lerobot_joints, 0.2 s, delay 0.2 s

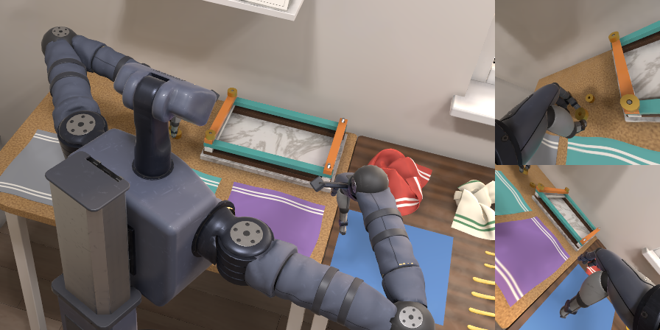R joints 92 83 -78 133 -87 63 -170, 405 -245 932, 0 0 -100, 74 67 0, 96, tips 15 -12 123, 21 106 124, 4 106 125, -13 107 122, -28 104 102. L joints 99 62 -101 141 61 -108 125, 401 278 866, 0 0 -100, -64 -77 0, 11, tips 15 -29 125, 15 -66 125, 7 -44 65, -10 -42 58, -22 -41 52. Torso joints 565. Base. Camera -675 -733 2144, 59 42 -69, 63 -77 8
{"right_j1.pos": 91.8, "right_j2.pos": 82.9, "right_j3.pos": -78.3, "right_j4.pos": 133.0, "right_j5.pos": -86.6, "right_j6.pos": 63.2, "right_j7.pos": -169.9, "right_grip.pos": 100, "right_thumb_x.pos": 15.0, "right_thumb_y.pos": -12.0, "right_thumb_z.pos": 123.1, "right_index_x.pos": 21.1, "right_index_y.pos": 105.6, "right_index_z.pos": 124.2, "right_middle_x.pos": 4.0, "right_middle_y.pos": 106.3, "right_middle_z.pos": 125.3, "right_ring_x.pos": -12.5, "right_ring_y.pos": 106.7, "right_ring_z.pos": 121.6, "right_little_x.pos": -28.1, "right_little_y.pos": 104.4, "right_little_z.pos": 102.2, "left_j1.pos": 99.3, "left_j2.pos": 61.6, "left_j3.pos": -101.2, "left_j4.pos": 140.8, "left_j5.pos": 61.0, "left_j6.pos": -107.5, "left_j7.pos": 125.4, "left_grip.pos": 12, "left_thumb_x.pos": 15.0, "left_thumb_y.pos": -28.6, "left_thumb_z.pos": 124.6, "left_index_x.pos": 15.3, "left_index_y.pos": -65.6, "left_index_z.pos": 125.2, "left_middle_x.pos": 6.6, "left_middle_y.pos": -44.3, "left_middle_z.pos": 64.6, "left_ring_x.pos": -9.8, "left_ring_y.pos": -42.2, "left_ring_z.pos": 57.6, "left_little_x.pos": -21.8, "left_little_y.pos": -41.4, "left_little_z.pos": 52.3, "t1.pos": 565.4, "forward.pos": 0.0, "left.pos": 0.0, "turn_left.pos": 0.0}

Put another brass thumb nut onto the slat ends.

{"right_j1.pos": 91.8, "right_j2.pos": 82.9, "right_j3.pos": -78.3, "right_j4.pos": 133.0, "right_j5.pos": -86.6, "right_j6.pos": 63.2, "right_j7.pos": -170.0, "right_grip.pos": 100, "right_thumb_x.pos": 14.9, "right_thumb_y.pos": -12.0, "right_thumb_z.pos": 123.1, "right_index_x.pos": 21.1, "right_index_y.pos": 105.6, "right_index_z.pos": 124.3, "right_middle_x.pos": 3.9, "right_middle_y.pos": 106.3, "right_middle_z.pos": 125.3, "right_ring_x.pos": -12.6, "right_ring_y.pos": 106.7, "right_ring_z.pos": 121.6, "right_little_x.pos": -28.2, "right_little_y.pos": 104.3, "right_little_z.pos": 102.2, "left_j1.pos": 102.3, "left_j2.pos": 58.5, "left_j3.pos": -97.2, "left_j4.pos": 136.9, "left_j5.pos": 63.0, "left_j6.pos": -103.1, "left_j7.pos": 112.1, "left_grip.pos": 0, "left_thumb_x.pos": 16.0, "left_thumb_y.pos": -44.2, "left_thumb_z.pos": 120.5, "left_index_x.pos": 16.9, "left_index_y.pos": -51.0, "left_index_z.pos": 121.2, "left_middle_x.pos": 6.5, "left_middle_y.pos": -44.5, "left_middle_z.pos": 63.3, "left_ring_x.pos": -9.8, "left_ring_y.pos": -42.5, "left_ring_z.pos": 56.8, "left_little_x.pos": -21.6, "left_little_y.pos": -41.8, "left_little_z.pos": 51.8, "t1.pos": 565.4, "forward.pos": 0.0, "left.pos": 0.0, "turn_left.pos": 0.0}
